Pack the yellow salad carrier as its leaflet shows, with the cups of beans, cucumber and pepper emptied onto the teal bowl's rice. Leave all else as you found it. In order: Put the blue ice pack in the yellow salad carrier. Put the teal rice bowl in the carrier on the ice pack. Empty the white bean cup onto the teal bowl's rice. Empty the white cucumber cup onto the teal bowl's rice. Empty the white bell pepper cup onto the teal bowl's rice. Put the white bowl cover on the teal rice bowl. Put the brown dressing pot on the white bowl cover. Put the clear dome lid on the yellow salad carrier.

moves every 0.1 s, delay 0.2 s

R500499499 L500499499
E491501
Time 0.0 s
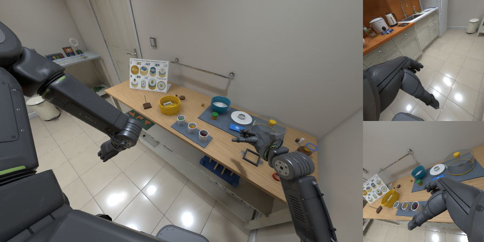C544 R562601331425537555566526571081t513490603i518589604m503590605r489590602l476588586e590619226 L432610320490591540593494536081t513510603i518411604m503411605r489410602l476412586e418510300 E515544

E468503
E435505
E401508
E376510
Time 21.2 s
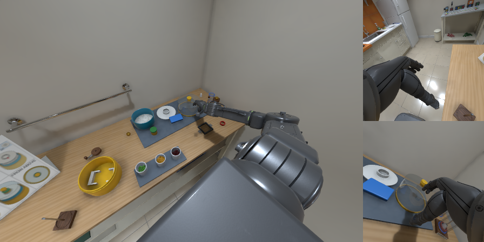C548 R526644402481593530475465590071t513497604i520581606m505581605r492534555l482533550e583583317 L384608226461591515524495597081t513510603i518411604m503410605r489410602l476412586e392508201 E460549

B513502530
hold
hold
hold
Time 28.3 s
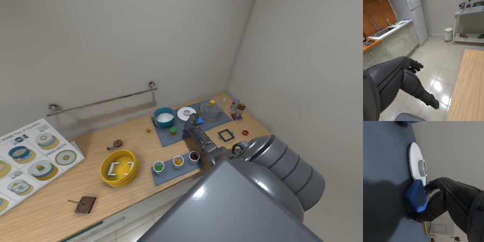C548 R529672402553578532473479594052t512506604i520571605m505571605r492534556l482533550e541620300 L385608226461591515524495597081t513510603i518411604m503410605r489410602l476412586e393508203 E460549

Rt503532493i499485498m500486497
Rt503532493i499483498m500484497r500500498l501500498
Rr500500498l500500498
Rr500500498l500500498
R501499500r500500498l500500498
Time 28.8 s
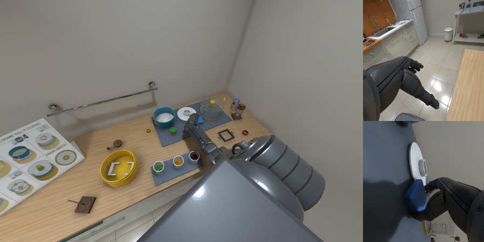C548 R529672402553578532473479594049t512509605i520570605m505571605r492534551l482533546e541620300 L385608226461591515524495597081t513510603i518411604m503410605r489410602l476412586e393508203 E460549

R501497500
R501494500r500500498l500501498
R501489499499500502500
R501484497498500504500
R501479496497499508500r500501498l500501499
R502476494495499512500
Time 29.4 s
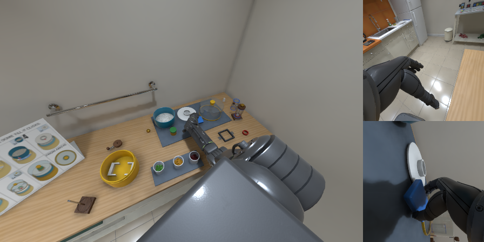C548 R529670401552579532474480594049t513509605i520570605m506571605r492534549l482534544e543620298 L385608226461591515524495597081t513510603i518411604m503410605r489410602l476412586e393508203 E460549

R502477493493498517500
R503480492492497521500
R502484491491497523500
R503487492491497524500t503532492r499501499
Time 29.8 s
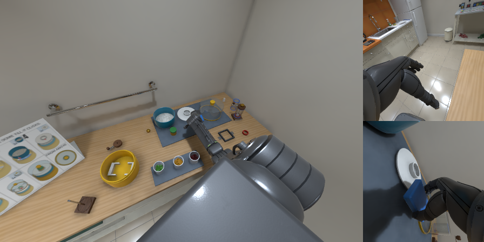C548 R529663399539588527475482595049t513509605i520570605m506571605r492534548l482535543e549620297 L385608226461591515524495597081t513510603i518411604m503410605r489410602l476412586e393508203 E460549

R503490491490497524500
R503492491490497524500
R502492491491497524500
R503493491491497525500
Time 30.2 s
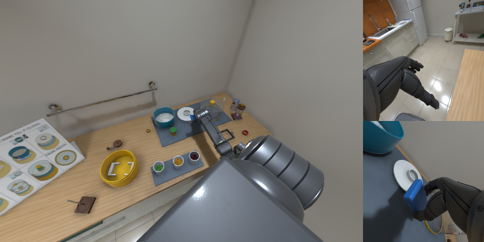C548 R529659396511598517476486596049t513509605i520571605m506571605r491535547l482535543e557618296 L385608226461591515524495597081t513510603i518411604m503410605r489410602l476412586e393508203 E460549

R503494492491497525500
R503496491490497524500
R503496492490498524500
R503497491490498524500
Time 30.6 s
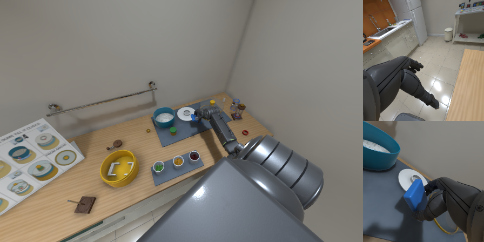C548 R529657393481598506476490597049t513509605i520571605m506571605r491535547l482535543e563616296 L385608226461591515524495597081t513510603i518411604m503410605r489410602l476412586e393508203 E460549

R503497491490497524500
R503499491491497524500
R502502491491497524500
R501506491491497524500
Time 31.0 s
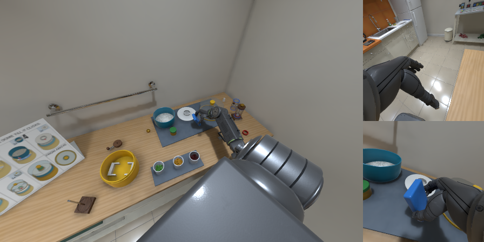C548 R529656390454588493475495597049t513509605i520571605m506571605r491535547l482535543e565615297 L385608226461591515524495597081t513510603i518411604m503410605r489410602l476412586e393508203 E460549

R501509491491497523500
R501511492491498520500
R501510493493499516500
R501509495495499512500
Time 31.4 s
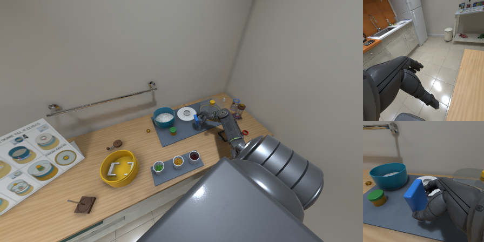C548 R528658387431570482473498596049t513509605i520571605m506571605r491535547l482535543e562614301 L385608226461591515524495597081t513510603i518411604m503410605r489410602l476412586e393508203 E460549

R501506496497499507500
R500504498499499504500
hold
R500500499500500500500
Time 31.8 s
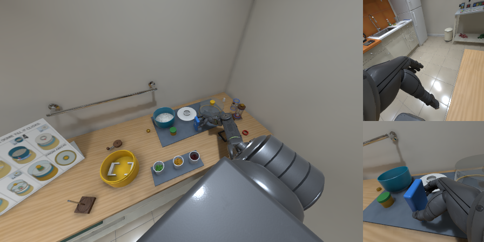C548 R528661385422559477472500596049t513509605i520571605m506571605r491535547l482535543e560613304 L385608226461591515524495597081t513510603i518411604m503410605r489410602l476412586e393508203 E460549

hold
hold
hold
R500500498
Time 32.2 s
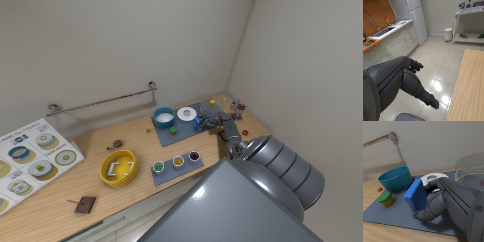C548 R528662385422558477471500596049t513509605i520571605m506571605r491535547l482535543e560613304 L385608226461591515524495597081t513510603i518411604m503410605r489410602l476412586e393508203 E460549

R500501498500500499500
R500503498499499498500
R500504499499499497500
R500504499
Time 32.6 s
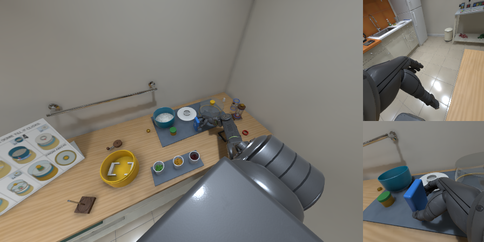C548 R528662385423559477471500596049t513509605i520571605m506571605r491535547l482535543e560613304 L385608226461591515524495597081t513510603i518411604m503410605r489410602l476412586e393508203 E460549

R500504499500499498500
R500503498
Rt502524496i499487499m499488498r500501500
Rt501508500i500496500m500496500
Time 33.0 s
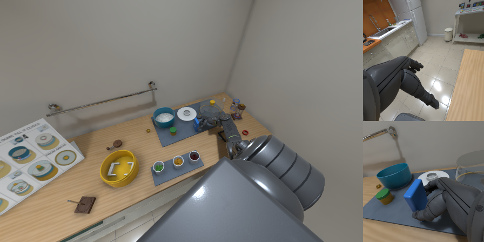C548 R528664385425561475470502595049t513509605i520571605m506571605r491535547l482535543e560612305 L385608226461591515524495597081t513510603i518411604m503410605r489410602l476412586e393508203 E460549

R500500499t500499500i500501500m500501500r500499500
Rt500499500i500501500m500501500r500499500
Rt500499500i500502500m500502500
Rt500499500i500502500m500502500
